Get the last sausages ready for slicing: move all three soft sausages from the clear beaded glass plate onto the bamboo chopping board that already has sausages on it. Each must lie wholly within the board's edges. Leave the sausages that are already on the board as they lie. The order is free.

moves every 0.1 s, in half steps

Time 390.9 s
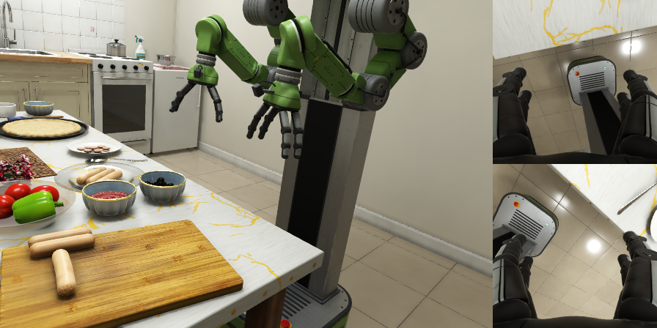C518 R464556535490599492401491511126t518426647i518574647m482574647r482426647e522529584 L519556465491600499446496584126t518574647i518426647m482426647r482574647e583523506

Lt500499500i500501500m500501500r500499500
L484498501501498501500t500494500i500506500m500506500r500494500
L458496503504492501500t500488500i500512500m500512500r500488500
L426494505506486503500t500488500i500512500m500512500r500488500
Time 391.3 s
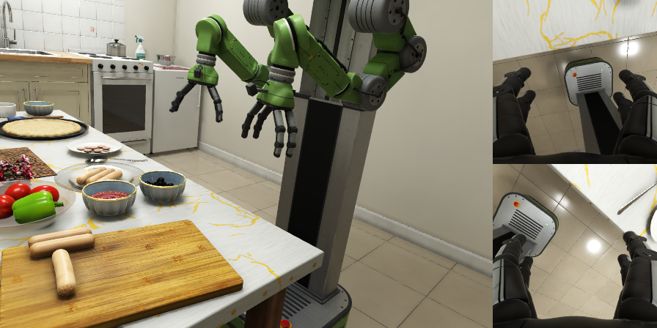C518 R464556535490599492401491511126t518426647i518574647m482574647r482426647e522529584 L513556465491600501443494582115t518565647i518435647m482435647r482565647e580523504

L405492507508482506500t500491500i500511500m500511500r500489500
L392490508511478509500t500494500i500511500m500511500r500489500
L388488507511476511500t500495500i500511500m500511500r500489500
L390488508511474511500t500495500i500511500m500511500r500489500
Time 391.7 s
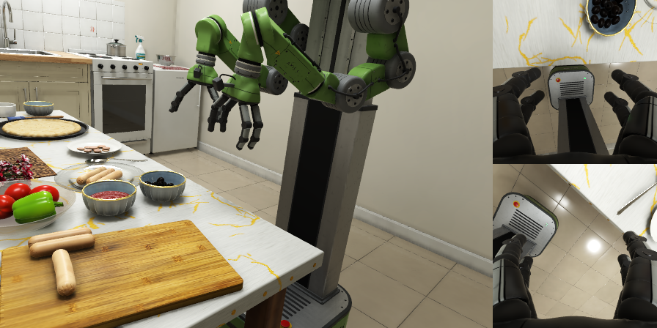C518 R463556535490599492401491511126t518426647i518574647m482574647r482426647e522529584 L491554467485599506431486571093t518557647i518448647m482448647r482552647e565524496

L391490509510472513500t500494500i500511500m500511500r500489500
L391490509511470514500t500493500i500511500m500511500r500489500
L390488508511470517500t500492500i500511500m500511500r500489500
L390488508510470516500t500491500i500512500m500512500r500488500
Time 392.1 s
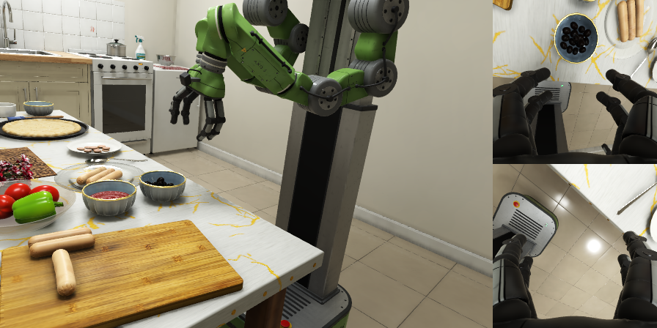C518 R463556535490599492401491511126t518426647i518574647m482574647r482426647e522529584 L467552469476597510420474554072t518548647i518460647m482460647r482540647e547527490

L391488509510470516500t500491500i500512500m500512500r500488500
L392488511508472517500t500491500i500512500m500512500r500488500
L392490508507472518500t500490500i500512500m500512500r500488500
L395490508506474517500t500488500i500506500m500506500r500494500
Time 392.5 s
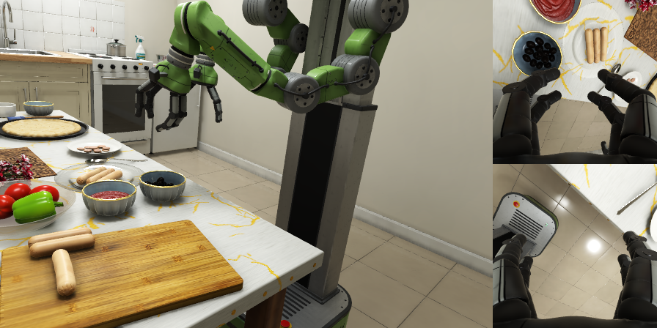C518 R463556535490599492401491511126t518426647i518574647m482574647r482426647e522529584 L443551471465593510414464535047t518536647i518474647m482474647r482526647e533526487

L400490509504476516500t500488500i500506500m500506500r500494500
L411490509504482513500t500487500
L426492505503486511500t500497499i500507498m500507498r500493498
L452492503500490508500t500495498i500511497m500511497r500489497
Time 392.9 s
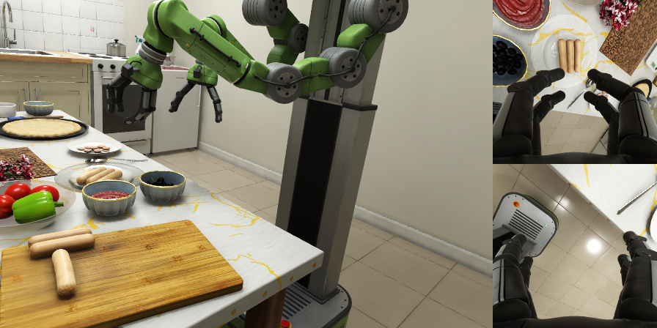C518 R463556535490599492401491511126t518426647i518574647m482574647r482426647e522529584 L425549473458591507412458524029t518525647i518480646m482480646r482520646e521521487

L482496501t500498500i500501500m500501500r500499500
Li500496501m500496501r500503501
hold
hold
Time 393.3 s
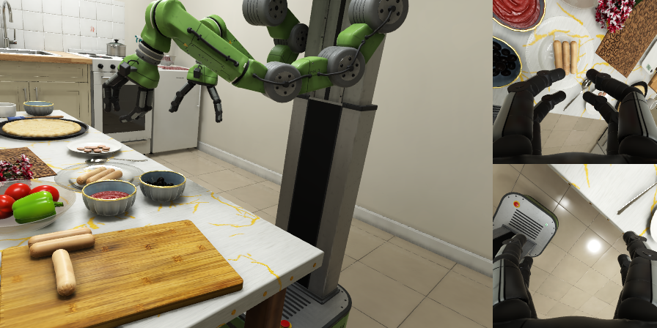C518 R463556535490599492401491511126t518426647i518574647m482574647r482426647e522529584 L424549473457590506413457523028t518522647i518479646m482479646r482521646e520521487

R503498500 Li500499500m500499500r500502500
hold
L503498500
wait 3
R503504500 L503502500
R503514500e500516500 L503514500e499512499
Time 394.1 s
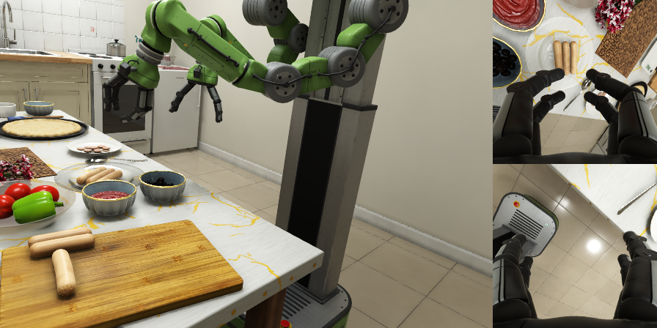C518 R464556535490599492401491511126t518426647i518574647m482574647r482426647e522529584 L424549472457590506413456523028t518522647i518478646m482478646r482522646e521521487

R503528500e500530500 L503528500e501526499
R501542501e500542500 L503542500e503536500
R501544501e500544500 L503542500e501538499
R503544500e500544500 L503544500e501540499
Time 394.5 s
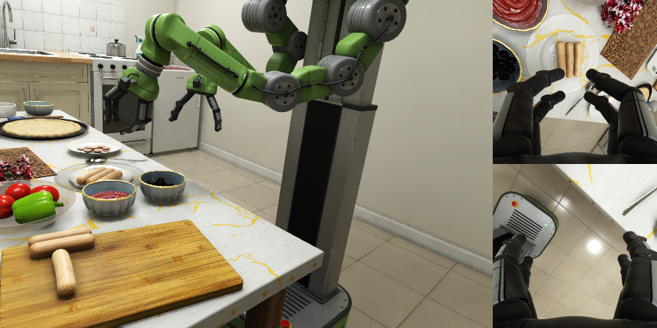C518 R463564535491599492401491511126t518426647i518574647m482574647r482426647e523537584 L424557472457590506413457523028t518522647i518478646m482478646r482522646e521528487

R503540500e500542500 L503540500e499540499
R503540500e499540499 L503540500e499542499
R503538500e499540499 L503536500e499540499
R503538500e499540499 L503536500e499540499
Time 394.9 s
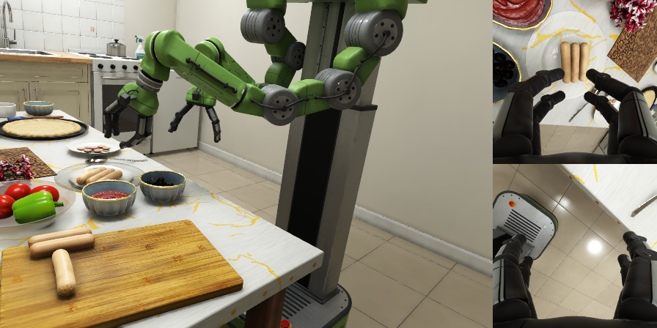C518 R464573535491599492401491511126t518426647i518574647m482574647r482426647e523545584 L424566472457590506413456523028t518522647i518478646m482478646r482522646e521537487

R501538501e499540499 L503538500e499540499
R501540501e499540499 L503540500e499540499
R503538500e499540499 L503538500e499540499
R503536500e499538499 L503536500e499538499
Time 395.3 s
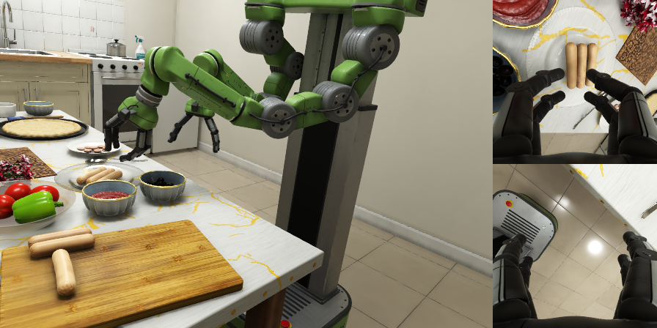C518 R464581535491599492401491511126t518426647i518574647m482574647r482426647e523554584 L424573472457590506413457523028t518522647i518478646m482478646r482522646e521545487

R503530500e499532499 L501530501e499534499
R501518499e499520499 L501516501e496526499
Re499510499 Le496512496
hold
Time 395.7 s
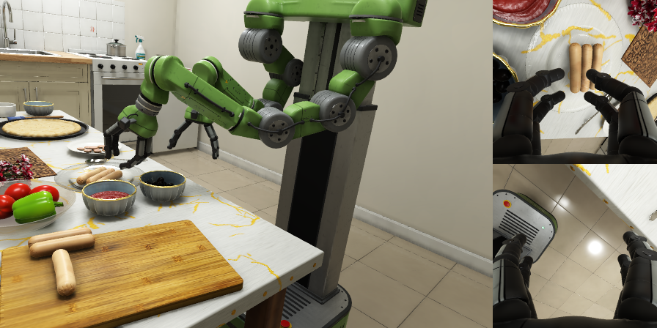C518 R463586535490599492401491511126t518426647i518574647m482574647r482426647e522559584 L424579472457590506413456523028t518522647i518478646m482478646r482522646e521551487

hold
L503500500
R501498501
L496514501
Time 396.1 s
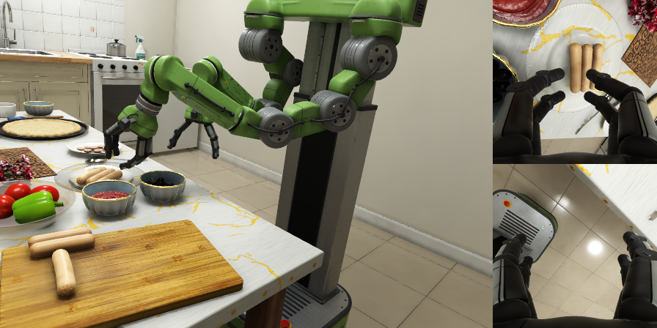C518 R463586535490599492401491510126t518426647i518574647m482574647r482426647e522558584 L424579472457590506413456523028t518522647i518478646m482478646r482522646e521551487

L484536504
R503500500 L477550506
L477552506501498501500
L482544504
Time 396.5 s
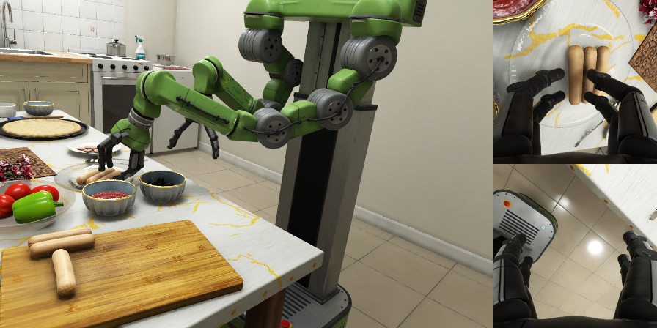C518 R464586535490599492401491511126t518426647i518574647m482574647r482426647e522558584 L420588473457590507413457522028t518522647i518478646m482478646r482522646e519551488

L487534504
L493518501
L500506500500500500500
hold
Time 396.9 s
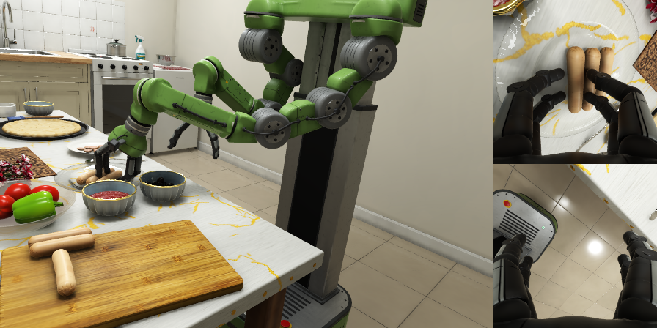C518 R464586535490599492401491511126t518426647i518574647m482574647r482426647e522558584 L418592474457590507413456522028t518522647i518478646m482479646r482522646e518552488

Lm500499501
Lt500499500
L503502500t500494500i500504501m500504501r500496501
L503504500i500504500
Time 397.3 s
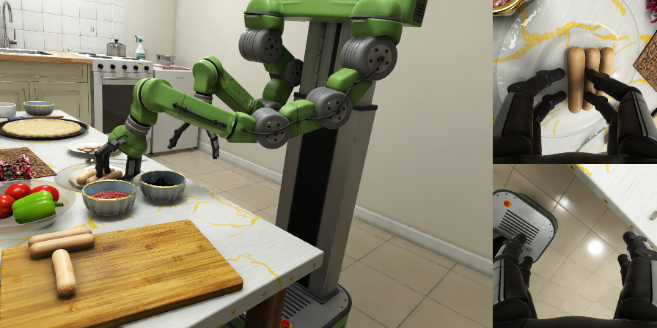C518 R464586535490599492401491511126t518426647i518574647m482574647r482426647e522558584 L418592474457590507413456522026t518521647i518479647m482480646r482521646e518552488

Lt500494500i500505500m500504500r500496500
L503506500t500498500m500501500
Lt500495498i500507498m500506498r500493498
Lt500492497i500511496m500511496r500488496
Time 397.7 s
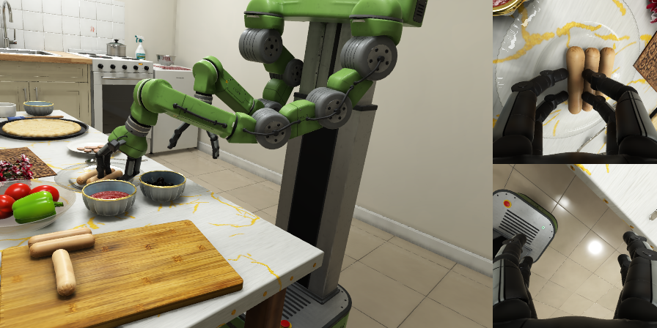C518 R464586535490599492401491511126t518426647i518574647m482574647r482426647e522558584 L418593474456590507413456522016t518516647i518484646m482484646r482517646e518552488

L504494499t500490496i500514495m500514495r500486495
L504476499
L506452494t500492497m500511496r500489496
L507428487
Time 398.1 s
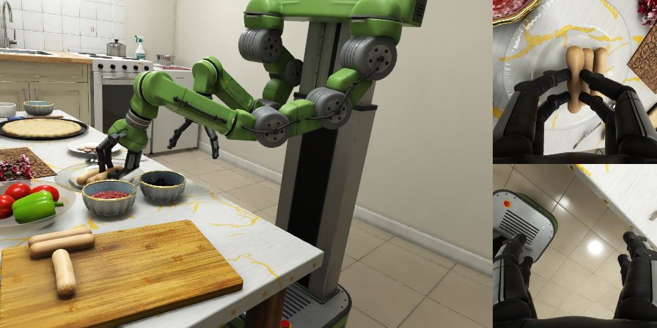C518 R463586535491599492401491511126t518426647i518574647m482574647r482426647e522559584 L418586473457590507413456522009t518513645i518488645m482488645r482513645e518551487

L513424479
L517432472i500510496m500511496r500490496
L513456476
L506478489
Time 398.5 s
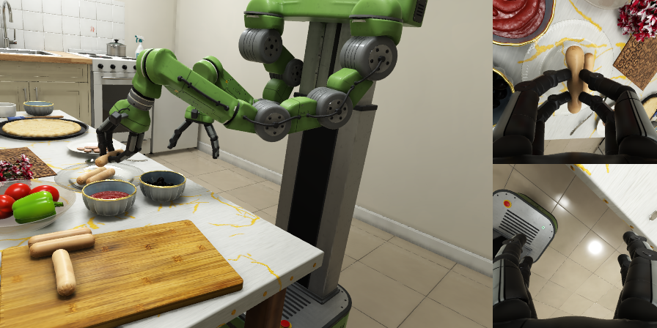C518 R464586535490599492401491511126t518426647i518574647m482574647r482426647e522558584 L421575468457590507413456522008t518512645i518488645m482489645r482513645e517546485

Lt500493497
hold
hold
L503498500
L506496494
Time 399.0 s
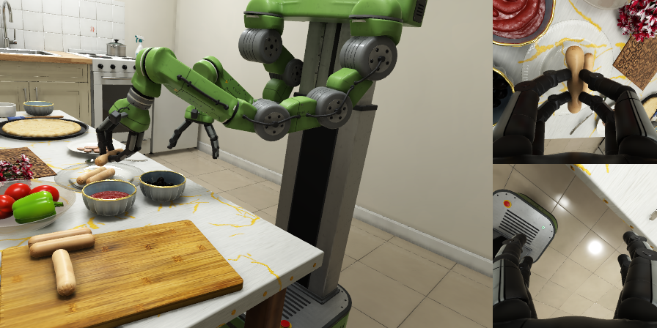C518 R464586535490599492401491511126t518426647i518574647m482574647r482426647e522558584 L421574468457590507413456522008t518512645i518488645m482489645r482513645e517546484

L516480473500494500500
L529468446500488500500
L540468421500482500500
L549478407500478500500
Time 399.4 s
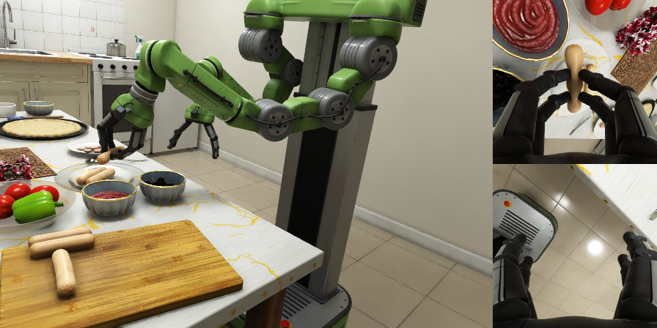C518 R463586535491599492401491511126t518426647i518574647m482574647r482426647e522558584 L425570458456590503411456515008t518512645i518488645m482489645r482513645e519545480

L553488400500474500500
L551494398500472500500
L551498398500472500500
L551496398500472500500
